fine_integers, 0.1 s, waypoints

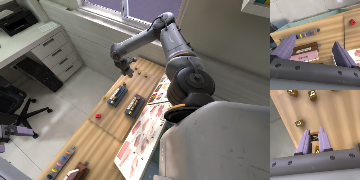R 290 -604 88, -18 -28 -94, -83 56 0, 21. L 640 -35 330, 0 -6 -100, -74 -67 4, 94. Base. Head -81 60. Camera 170 -66 796, 7 -49 -87, -99 -15 0
29016,-60413,8814,13293,-25044,2313,2123,64007,-3462,32992,28241,-12440,335,9400,0,0,0,-14222,10502

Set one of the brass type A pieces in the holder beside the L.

30983,-55744,10164,13079,-25105,2320,22,64043,-3417,33015,28250,-12442,336,9400,20,5,5,-14135,10477
